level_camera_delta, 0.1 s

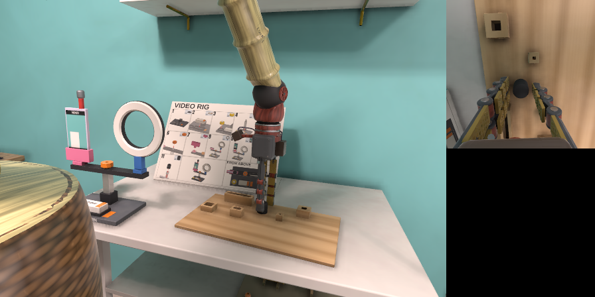R 114 300 734, 0 100 0, -40 0 -91, 39. Camera 1142, 1 22 98, 100 -3 0

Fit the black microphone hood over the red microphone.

R500508500500500500500
